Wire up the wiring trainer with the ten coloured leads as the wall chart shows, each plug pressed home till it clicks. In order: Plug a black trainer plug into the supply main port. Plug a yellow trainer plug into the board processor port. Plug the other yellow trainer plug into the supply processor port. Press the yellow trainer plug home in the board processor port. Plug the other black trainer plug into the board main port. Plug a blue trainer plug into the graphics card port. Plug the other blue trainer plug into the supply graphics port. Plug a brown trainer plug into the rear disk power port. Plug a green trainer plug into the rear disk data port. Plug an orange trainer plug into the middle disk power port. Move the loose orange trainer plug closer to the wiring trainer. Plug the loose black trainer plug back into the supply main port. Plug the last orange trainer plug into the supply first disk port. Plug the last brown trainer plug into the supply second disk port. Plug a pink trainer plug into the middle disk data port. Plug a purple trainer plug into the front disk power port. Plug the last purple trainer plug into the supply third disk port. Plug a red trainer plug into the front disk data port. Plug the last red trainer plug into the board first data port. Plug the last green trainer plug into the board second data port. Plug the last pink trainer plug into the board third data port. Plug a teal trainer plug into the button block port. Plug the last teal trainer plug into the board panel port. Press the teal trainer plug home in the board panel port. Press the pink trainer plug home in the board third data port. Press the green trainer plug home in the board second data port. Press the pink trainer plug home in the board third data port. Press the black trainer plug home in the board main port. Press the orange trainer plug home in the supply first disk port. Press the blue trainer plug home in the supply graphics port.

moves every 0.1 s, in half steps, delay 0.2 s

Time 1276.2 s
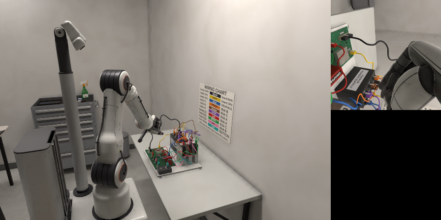C517 R492642583568559543449496586000t530562614i524568677m509561606r486557594l468555585e450533454

R475514477503522500500
R471518472503524500500
R468524467504528498500
R464530461504532498500
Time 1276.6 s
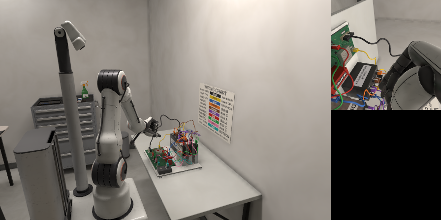C517 R487645578574558533464494593000t530562614i524568677m509561606r486557594l468555585e447532454

R459546452503530500500
R460556448501526498500
R468554454501516498500
R477544464
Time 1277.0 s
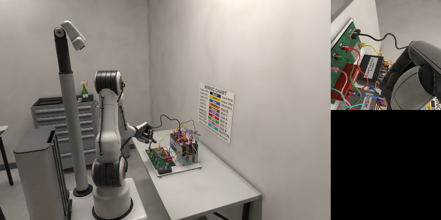C517 R479654568580558518484491598000t530562614i524568677m509561606r486557594l468555585e442534459

R487528477500502500500
R493518487
hold
R500502497
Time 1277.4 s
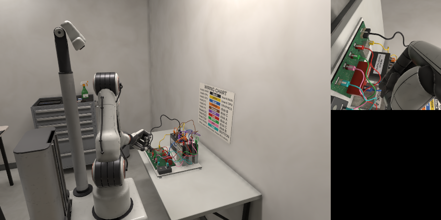C517 R475662561581557514489490599000t530562614i524568677m509561606r486557594l468555585e438536465

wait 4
R503500500
hold
hold
hold
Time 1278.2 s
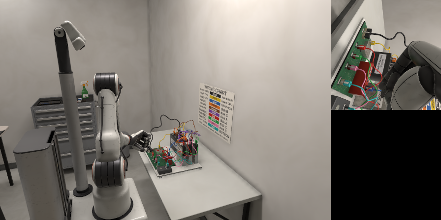C517 R475663561581557514489491599000t530562614i524568677m509561606r486557594l468555585e438537466

R500510513498496503500
R499524530495492509500
R499534543491484518500
R502536545487476526500
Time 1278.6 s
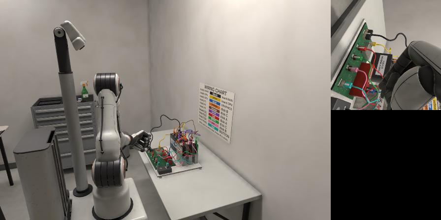C517 R475664563580559515488492599000t530562614i524568677m509561606r486557594l468555585e438537467

R508536542486474527500
R511538537488474528500
R515538532490480523500
R519538525494488513500
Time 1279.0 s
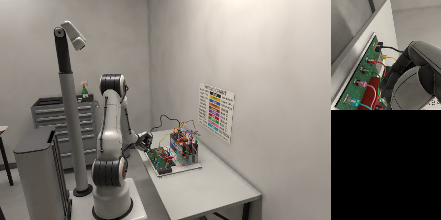C517 R474672572569570519475498597000t530562614i524568677m509561606r486557594l468555585e443539471

R513530518
R510522510502498504500
R506510505
R503506502
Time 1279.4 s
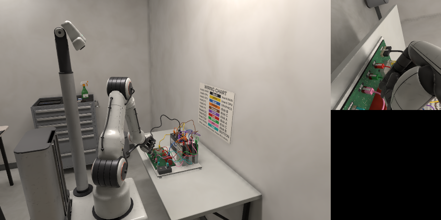C517 R477682579559578521466501594000t530562614i524568677m509561606r486557594l468555585e448543477

hold
hold
hold
R494488495
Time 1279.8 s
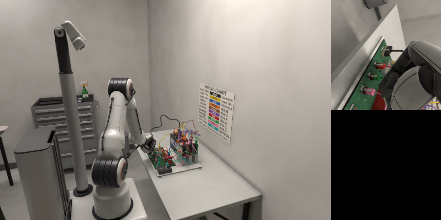C517 R478683580558578521466500594000t530562614i524568677m509561606r486557594l468555585e449544479

R485474490
R473456486501502498500
R465444483500504497500
R462438483501506496500
R461438482501506496500
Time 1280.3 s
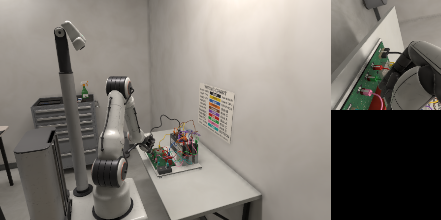C517 R475678578559578522466500594000t530562614i524568677m509561606r486557594l468555585e447541474

R462438480499506494500
R464438481499506494500
R465446483501506496500
R471456485
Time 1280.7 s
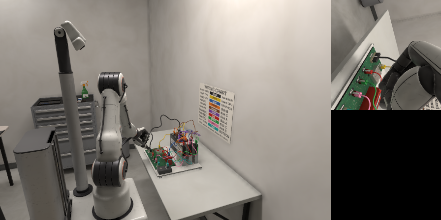C517 R467665575562576520470499595000t530562614i524568677m509561606r486557594l468555585e443535463

R483468489
R491480493
R497490498
hold
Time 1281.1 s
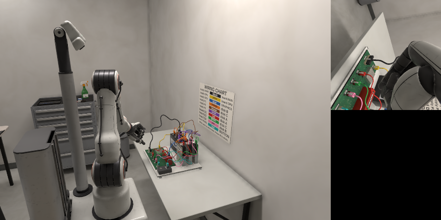C517 R461655572564575519472499596000t530562614i524568677m509561606r486557594l468555585e441532454

hold
hold
R500498497
Rt500501511i499512503m500500506r500500501
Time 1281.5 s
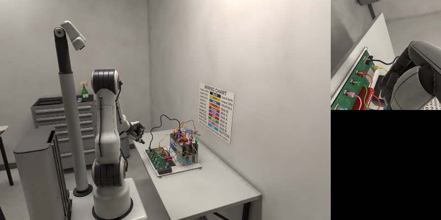C517 R460654571564575519472500596000t530562614i524568677m509561606r486557594l468555585e441532454

Rt497491538i499532506m499503528r500498518l501498508
Rt494459559i501556505m497533559r498515555l501501537
Rt492426547i504565499m497577562r497555574l496535565
Rt495434521i506546496m498572539r497588555l490584553
Rt498464500i505527494m500546510r499575521l490582523
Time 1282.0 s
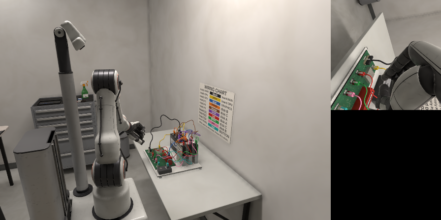C517 R460654571564575519472500596033t525539667i524609683m506578655r485561636l470552611e441532454

Rt500487497m500522500l499548497
Rr500513498l501516493
Rm500507500l501510495
hold
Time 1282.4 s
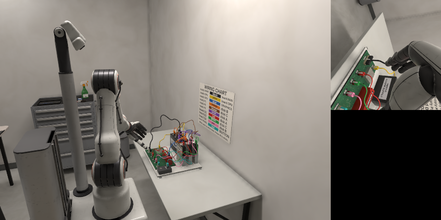C517 R460654571564575519472500596136t522486675i530643679m505646678r483647673l460638650e441532453

Rl500503498
Rl500501500
hold
Rl500500501
